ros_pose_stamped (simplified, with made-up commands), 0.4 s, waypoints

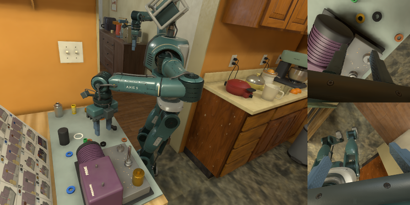R 252 -244 346, 0 0 -100, 0 -100 0, 110. L 297 513 157, 0 0 -100, -63 -78 0, 43. Base. Camera 157 1067 604, -8 -88 -47, -99 1 13
right_pose: {position: {x: 0.2516, y: -0.2435, z: 0.3455}, orientation: {x: 1.000, y: 0.001, z: 0.002, w: 0.001}}
right_gripper: {position: 0.1100}
left_pose: {position: {x: 0.2966, y: 0.5131, z: 0.1567}, orientation: {x: 0.942, y: -0.335, z: 0.001, w: 0.001}}
left_gripper: {position: 0.0434}
base: {forward: 0.0000, left: 0.0000, turn_left: 0.000}

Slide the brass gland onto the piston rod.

right_pose: {position: {x: 0.2519, y: -0.2434, z: 0.3457}, orientation: {x: 1.000, y: 0.001, z: 0.002, w: 0.001}}
left_pose: {position: {x: 0.3305, y: 0.4901, z: 0.1129}, orientation: {x: 0.866, y: -0.500, z: 0.001, w: 0.001}}
